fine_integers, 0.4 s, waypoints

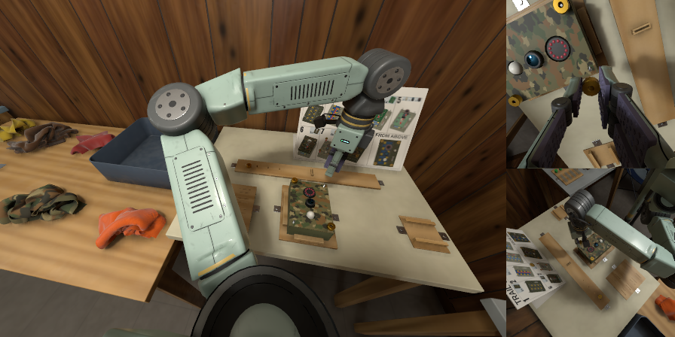R 605 -161 145, 1 1 -100, 91 -42 0, 18. Base. Camera 236 12 489, 69 10 -71, 15 -99 0
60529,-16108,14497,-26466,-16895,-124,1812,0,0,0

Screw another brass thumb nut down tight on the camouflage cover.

60391,-16354,12599,-25352,-18544,-105,1273,-1,0,1
